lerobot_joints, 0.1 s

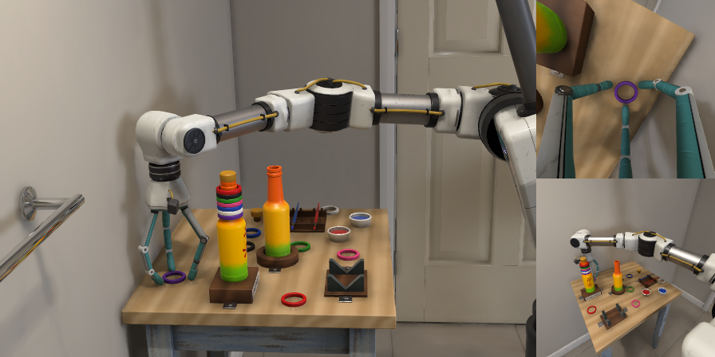R joints 115 -7 -97 48 100 -89 59, 781 103 11, 0 0 -100, 100 -8 0, 56, tips 0 -35 199, 29 17 199, -30 17 199. Torso joints 138. Camera 337 1419 636, 17 -94 -30, -98 -17 -5
{"j1.pos": 114.8, "j2.pos": -6.6, "j3.pos": -96.6, "j4.pos": 47.8, "j5.pos": 99.9, "j6.pos": -89.2, "j7.pos": 58.7, "grip.pos": 32, "thumb_x.pos": 0.0, "thumb_y.pos": -34.6, "thumb_z.pos": 199.4, "index_x.pos": 29.1, "index_y.pos": 17.3, "index_z.pos": 199.0, "middle_x.pos": -29.9, "middle_y.pos": 17.0, "middle_z.pos": 199.1, "t1.pos": 137.7}

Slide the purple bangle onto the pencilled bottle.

{"j1.pos": 114.8, "j2.pos": -6.7, "j3.pos": -96.6, "j4.pos": 47.7, "j5.pos": 99.9, "j6.pos": -89.2, "j7.pos": 58.7, "grip.pos": 29, "thumb_x.pos": 0.0, "thumb_y.pos": -29.6, "thumb_z.pos": 199.4, "index_x.pos": 26.1, "index_y.pos": 15.3, "index_z.pos": 199.0, "middle_x.pos": -25.8, "middle_y.pos": 15.0, "middle_z.pos": 199.1, "t1.pos": 137.7}
